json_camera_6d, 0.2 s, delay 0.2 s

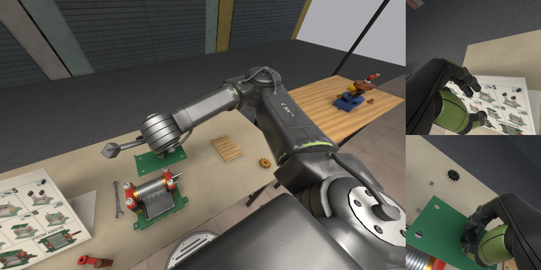R -151 62 474, -3 68 73, -45 -66 60, 16, tips 15 30 124, 24 60 126, 6 61 125, -10 42 56, -22 42 50. L -477 100 266, 0 68 73, 89 34 -31, 30, tips 15 -24 125, 24 -70 126, 6 -69 125, -10 -40 66, -21 -39 60. Base. Head -28 47. Camera 1422, 0 -68 -73
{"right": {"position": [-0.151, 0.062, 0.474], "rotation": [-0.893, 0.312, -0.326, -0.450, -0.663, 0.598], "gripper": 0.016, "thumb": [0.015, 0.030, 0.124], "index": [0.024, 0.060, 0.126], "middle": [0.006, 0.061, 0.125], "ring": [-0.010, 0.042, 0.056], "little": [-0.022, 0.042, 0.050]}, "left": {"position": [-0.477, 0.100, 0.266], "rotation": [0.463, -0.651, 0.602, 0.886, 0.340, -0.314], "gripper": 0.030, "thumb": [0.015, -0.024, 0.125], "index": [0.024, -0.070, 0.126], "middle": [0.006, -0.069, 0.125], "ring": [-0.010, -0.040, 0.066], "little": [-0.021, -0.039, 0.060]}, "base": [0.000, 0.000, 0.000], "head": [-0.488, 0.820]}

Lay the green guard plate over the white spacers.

{"right": {"position": [-0.153, 0.116, 0.453], "rotation": [-0.891, 0.308, -0.334, -0.453, -0.662, 0.598], "gripper": 0.001, "thumb": [0.016, 0.047, 0.119], "index": [0.022, 0.051, 0.123], "middle": [0.006, 0.055, 0.122], "ring": [-0.010, 0.042, 0.056], "little": [-0.021, 0.041, 0.051]}, "left": {"position": [-0.477, 0.100, 0.267], "rotation": [0.463, -0.651, 0.602, 0.886, 0.340, -0.314], "gripper": 0.030, "thumb": [0.015, -0.024, 0.125], "index": [0.024, -0.070, 0.126], "middle": [0.006, -0.070, 0.125], "ring": [-0.010, -0.040, 0.066], "little": [-0.021, -0.039, 0.059]}, "base": [0.000, 0.000, 0.000], "head": [-0.488, 0.820]}
